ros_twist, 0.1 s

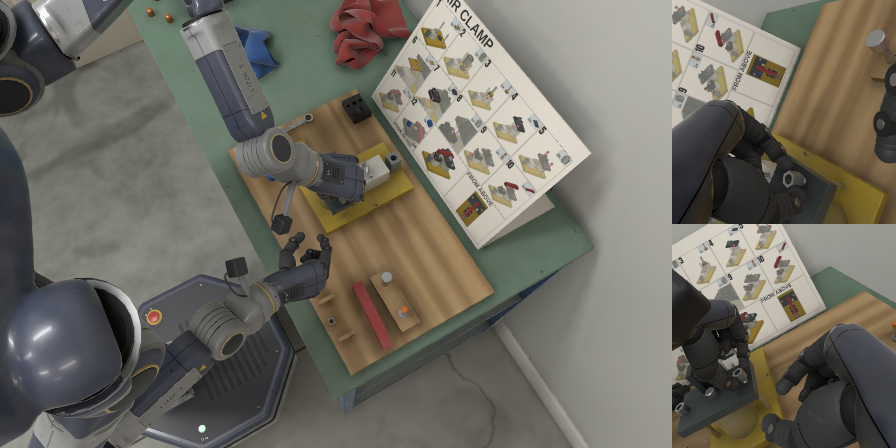R 373 -88 139, 50 73 -47, 83 -57 0, 10, tips 15 29 124, 15 64 125, 6 43 74, -10 40 66, -21 39 59. L 466 -38 122, 11 18 -98, -84 54 0, 8, tips 15 -31 124, 16 -63 125, 7 -45 63, -10 -42 56, -22 -41 51. Base. Camera 267 -411 1049, 16 33 -93, 88 -48 -2

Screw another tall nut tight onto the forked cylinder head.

right_twist: {linear: {x: 0.000, y: 0.000, z: 0.000}, angular: {x: 0.00, y: 0.00, z: 0.00}}
right_gripper: {position: 0.010}
right_thumb: {thumb_x: 0.000, thumb_y: 0.000, thumb_z: 0.000}
right_index: {index_x: 0.000, index_y: 0.000, index_z: 0.000}
right_middle: {middle_x: 0.000, middle_y: 0.000, middle_z: 0.000}
right_ring: {ring_x: 0.000, ring_y: 0.000, ring_z: 0.000}
right_little: {little_x: 0.000, little_y: 0.000, little_z: 0.000}
left_twist: {linear: {x: 0.009, y: 0.005, z: 0.000}, angular: {x: 0.00, y: 0.02, z: 1.87}}
left_gripper: {position: 0.008}
left_thumb: {thumb_x: 0.000, thumb_y: 0.000, thumb_z: 0.000}
left_index: {index_x: 0.000, index_y: -0.011, index_z: 0.000}
left_middle: {middle_x: 0.000, middle_y: 0.010, middle_z: 0.053}
left_ring: {ring_x: 0.000, ring_y: 0.000, ring_z: 0.000}
left_little: {little_x: 0.000, little_y: 0.000, little_z: 0.000}
cmd_vel: {linear: {x: 0.000, y: 0.000}, angular: {z: 0.00}}
